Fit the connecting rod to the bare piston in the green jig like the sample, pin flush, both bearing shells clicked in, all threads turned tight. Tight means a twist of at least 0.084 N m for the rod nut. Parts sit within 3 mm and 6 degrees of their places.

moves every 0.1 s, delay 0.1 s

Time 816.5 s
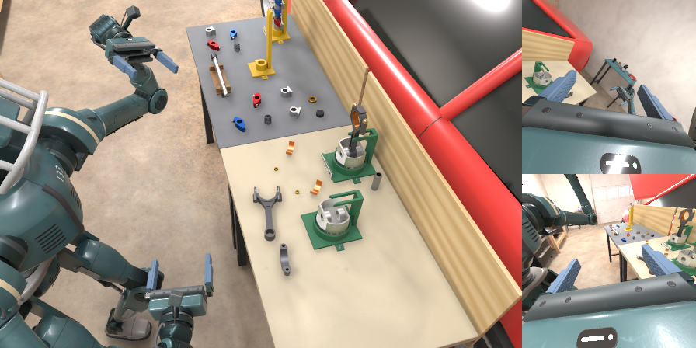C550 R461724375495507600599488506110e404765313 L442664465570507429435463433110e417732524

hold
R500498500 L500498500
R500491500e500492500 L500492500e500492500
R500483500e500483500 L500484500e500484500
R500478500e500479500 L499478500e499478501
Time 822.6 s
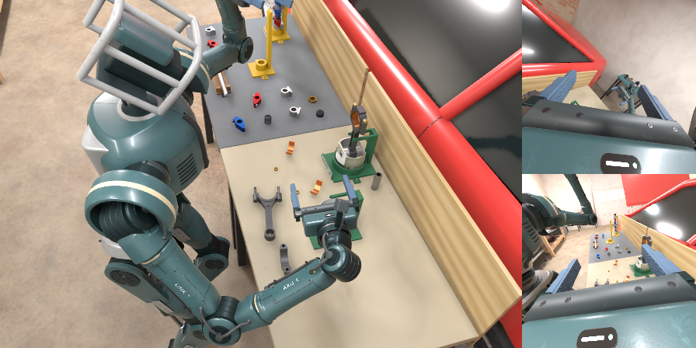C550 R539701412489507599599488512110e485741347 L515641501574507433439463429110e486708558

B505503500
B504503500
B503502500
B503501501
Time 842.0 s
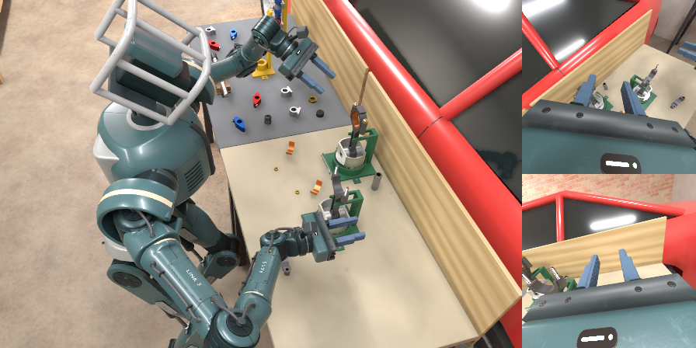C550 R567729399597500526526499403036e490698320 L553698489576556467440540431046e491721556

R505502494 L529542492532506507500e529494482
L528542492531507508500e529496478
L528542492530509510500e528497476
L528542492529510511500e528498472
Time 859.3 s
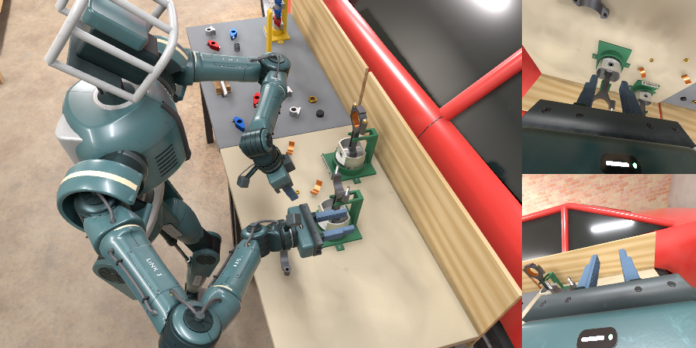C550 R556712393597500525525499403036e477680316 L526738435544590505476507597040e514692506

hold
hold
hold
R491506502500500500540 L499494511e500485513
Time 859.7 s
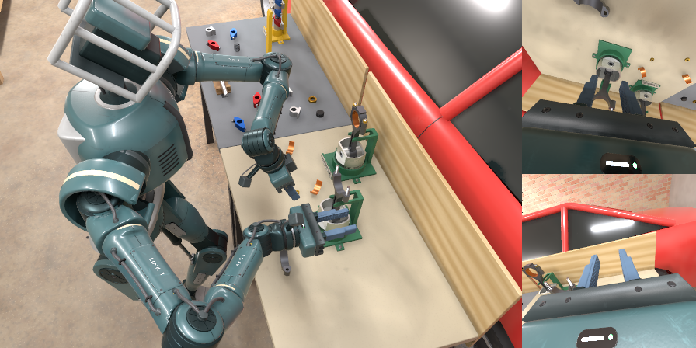C550 R556712393597500525525499403036e477680316 L526738435544590505476507597040e514692506

R481514504500500501540 L498490525499499500500e496481527
R471527507499501503540 L500499542493494503500e484493550
R466538510499503506540 L502512554488490507500e469507570
R465544512498504509540 L503520559484486510500e454517575
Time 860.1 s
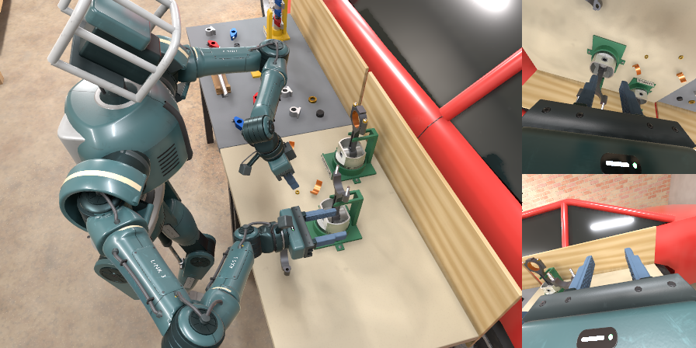C550 R547721396597503524524500403064e478687318 L526737448540592501470513594040e507689528

R464546511498503510540 L503524558481482512500
R464547511498503510532 L503526557481480514500
R465547511498504510500 L503526556482481516500
R467547510499503510500e505531518 L503528555484481517500
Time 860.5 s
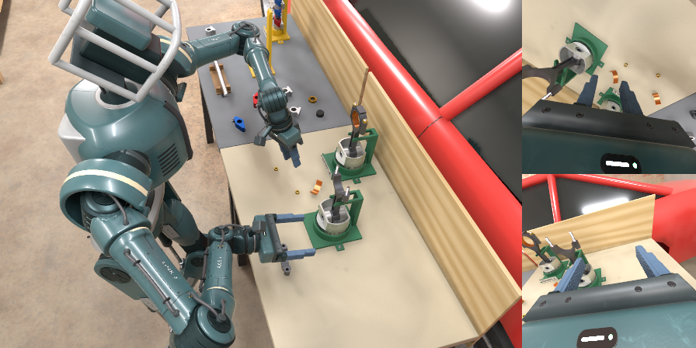C550 R531741401596518519519500402100e481700324 L527748473523596483442528576040e482692554

R469546509499503509500 L503529554485480517500
R473540509499502507500e493534513 L503531553486480519500
R479532507500501505500e488530508 L503532552487481520500
R486523504 L503533551488482521500
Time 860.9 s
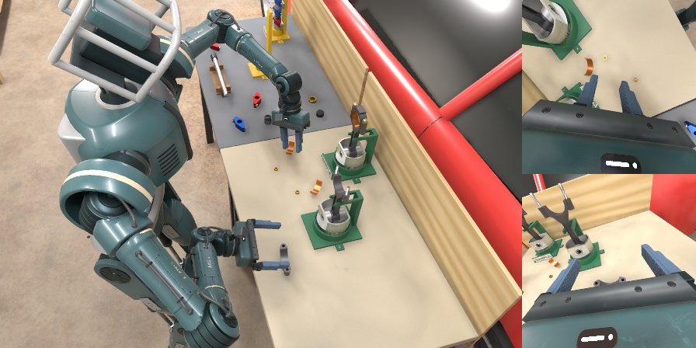C550 R519758405594529515515501401110e481711329 L528759494506594467418523552040e470691561

R493515503 L502534548490484520500
R497508502 L502534540493488515500
L502532531496493509500
L502525520499497504500
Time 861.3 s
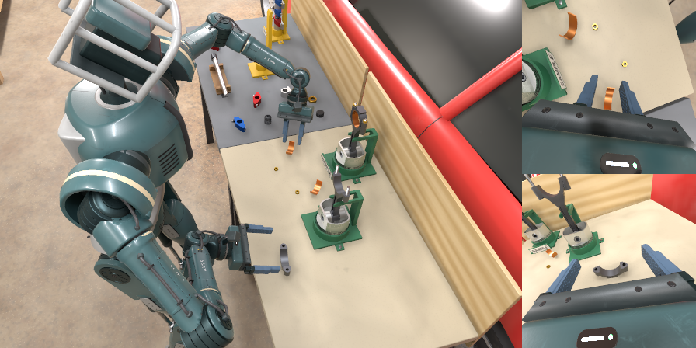C550 R515766407594531515515501401110e478717332 L530774515489587453404503529040e470695560

L501518510
L501510504
hold
hold
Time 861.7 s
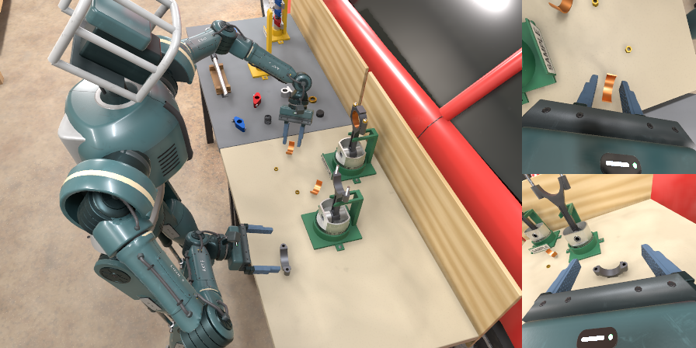C550 R515766406594531515515501401110e478717332 L531783521487586452403500526040e472699558

hold
L500500500
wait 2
L496507499500499501500
L494515498
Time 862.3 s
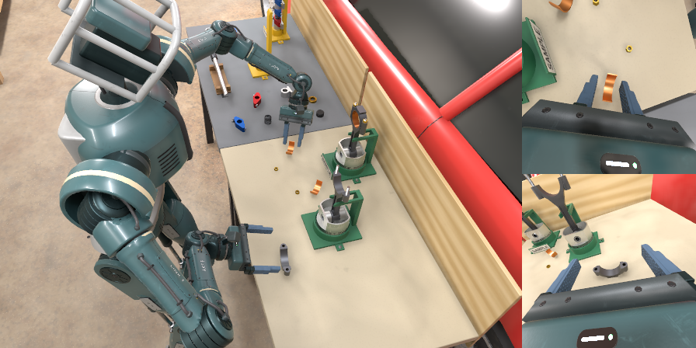C550 R515766406594531515515502401110e478717331 L530784521487587452403500526040e472700558

L495520498
L499521499
L500517500
L500511500500500500460
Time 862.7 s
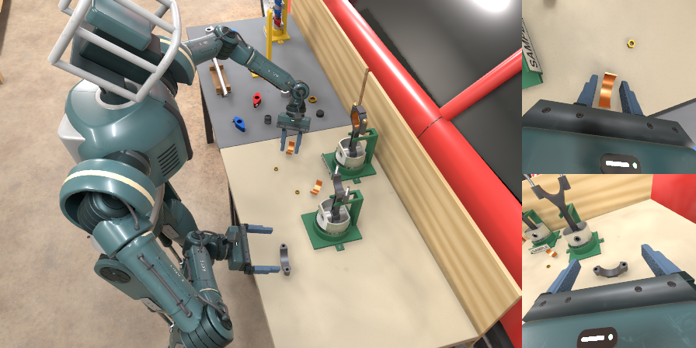C550 R515766406594531515515501401110e478717331 L529792520487586452403499525040e473703556

hold
L500502500
hold
hold
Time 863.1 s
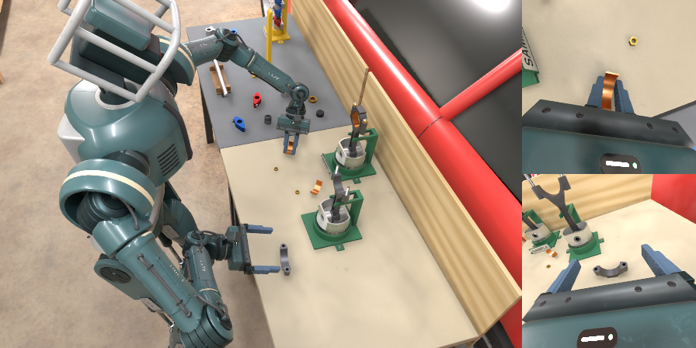C550 R515766406594531515515502401110e478717331 L529793520487586451403499525020e474704556

hold
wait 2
L498489495
L495474488
L493460476501497499500
